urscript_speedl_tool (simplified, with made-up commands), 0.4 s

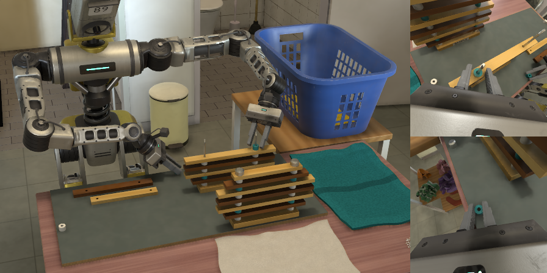R -86 1081 1719, 72 69 6, 8 0 -100, 18. L 169 957 1677, -30 69 -65, -91 0 42, 31. Base. Camera 1112, 0 49 87, 100 -1 0

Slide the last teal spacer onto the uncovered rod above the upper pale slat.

right: speedl(in_tool([0.010, -0.002, -0.008, 0.00, 0.00, 0.00]), a=5)
right: rq_move(227)
left: speedl(in_tool([-0.007, 0.000, -0.051, -0.03, -0.02, 0.00]), a=5)
left: rq_move(184)
set_base([0.000, 0.000, 0.000])
